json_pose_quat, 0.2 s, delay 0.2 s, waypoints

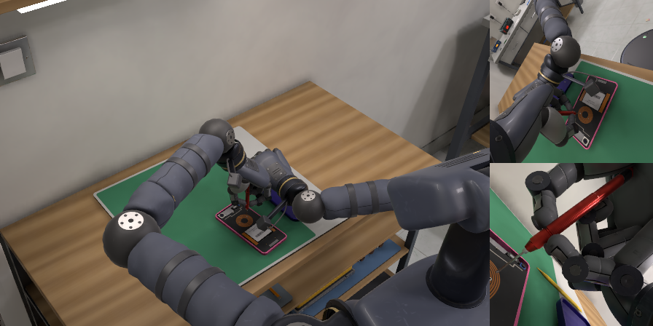R 689 13 835, 77 -5 -64, 62 31 72, 0, tips 35 65 102, 21 42 64, 5 40 64, -10 38 59, -22 38 55. L 563 87 850, 8 17 -98, 13 97 18, 0, tips 17 -36 107, 19 -57 108, 6 -45 63, -11 -43 56, -22 -42 51. Base. Camera -283 470 1796, 69 -31 -66, -39 -92 2
{"right": {"position": [0.689, 0.013, 0.835], "rotation": [0.356, 0.541, 0.725, 0.234], "gripper": 0.000, "thumb": [0.035, 0.065, 0.102], "index": [0.021, 0.042, 0.064], "middle": [0.005, 0.040, 0.064], "ring": [-0.010, 0.038, 0.059], "little": [-0.022, 0.038, 0.055]}, "left": {"position": [0.563, 0.087, 0.850], "rotation": [0.036, 0.069, 0.993, 0.090], "gripper": 0.000, "thumb": [0.017, -0.036, 0.107], "index": [0.019, -0.057, 0.108], "middle": [0.006, -0.045, 0.063], "ring": [-0.011, -0.043, 0.056], "little": [-0.022, -0.042, 0.051]}, "base": [0.000, 0.000, 0.000]}

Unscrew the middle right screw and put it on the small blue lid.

{"right": {"position": [0.688, 0.014, 0.835], "rotation": [0.356, 0.537, 0.728, 0.235], "thumb": [0.034, 0.065, 0.102], "index": [0.021, 0.042, 0.065], "little": [-0.022, 0.037, 0.055]}, "left": {"position": [0.563, 0.086, 0.848], "rotation": [0.050, 0.189, 0.977, 0.086], "thumb": [0.017, -0.042, 0.103], "index": [0.020, -0.051, 0.105], "ring": [-0.010, -0.042, 0.056], "little": [-0.021, -0.042, 0.051]}, "base": [0.000, 0.000, -0.001]}
